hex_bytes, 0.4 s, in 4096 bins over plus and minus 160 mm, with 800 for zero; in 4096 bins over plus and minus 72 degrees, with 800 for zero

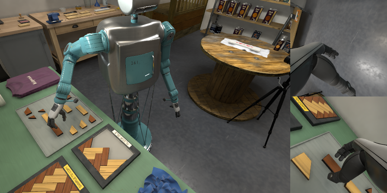R -473 809 632, 0 100 1, -51 1 -86, 48, tips 15 15 125, 24 78 126, 7 78 126. L 350 1105 1058, 2 91 41, -51 -34 79, 96, tips 15 12 123, 21 -106 124, 4 -106 125. Base. Camera 1680, 4 66 75, 100 -7 0

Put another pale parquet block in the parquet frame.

2CE81E8577FA8058E7806800800800800800800800800800800800800800800800000800800800800800800800800800800800800
